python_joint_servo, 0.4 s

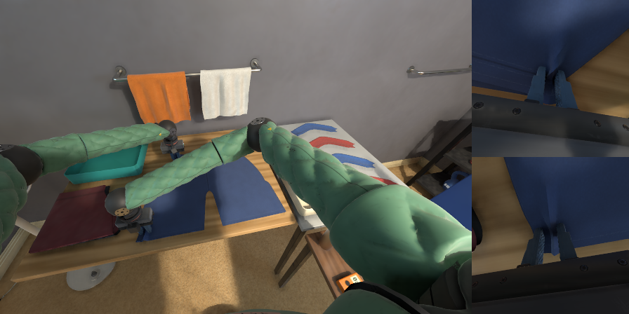R joints 76 0 -107 99 73 -76 104, 522 274 795, 0 0 -100, 1 -100 0, 21. L joints 78 30 -100 74 -96 71 -133, 908 162 795, 0 0 -100, 0 100 0, 16. Torso joints 729. Base. Camera 146 -14 1493, 71 -15 -69, -21 -98 0
right.servo_j([1.330, -0.004, -1.868, 1.735, 1.266, -1.329, 1.808])
right.gripper.move(0.021)
left.servo_j([1.365, 0.516, -1.752, 1.297, -1.681, 1.246, -2.326])
left.gripper.move(0.016)
torso.move(0.729)
base.move(0.000, 0.000, 0.000)

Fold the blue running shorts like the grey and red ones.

right.servo_j([1.327, -0.002, -1.869, 1.737, 1.258, -1.324, 1.811])
right.gripper.move(0.010)
left.servo_j([1.365, 0.515, -1.756, 1.297, -1.684, 1.247, -2.324])
left.gripper.move(0.008)
